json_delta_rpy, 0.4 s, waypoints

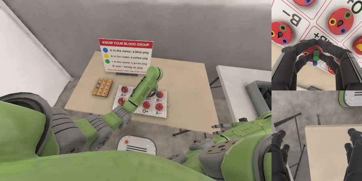R 270 -527 109, 0 0 -100, 1 100 0, 126, tips 18 -74 147, 18 74 147, -18 74 147, -18 -74 147. L 477 -37 67, 0 0 -100, -58 81 0, 0, tips 18 6 146, 18 -7 146, -18 -13 147, -18 12 146. Base. Camera 97 10 762, 49 8 -87, 16 -99 0

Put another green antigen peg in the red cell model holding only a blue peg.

{"right": {"position": {"x": 0.3, "y": 0.5, "z": 0.2}, "rotation": {"roll": 0.0, "pitch": -0.1, "yaw": -0.1}}, "left": {"position": {"x": 0.0, "y": 0.4, "z": -11.9}, "rotation": {"roll": -0.3, "pitch": -0.4, "yaw": 0.2}, "thumb": {"thumb_x": 0.0, "thumb_y": -2.2, "thumb_z": -1.1}, "index": {"index_x": 0.0, "index_y": 3.2, "index_z": -1.2}, "middle": {"middle_x": 0.0, "middle_y": 5.6, "middle_z": -2.1}, "ring": {"ring_x": 0.0, "ring_y": -5.6, "ring_z": -2.1}}, "base": {"forward": 0.2, "left": 0.3, "turn_left": 0.0}}
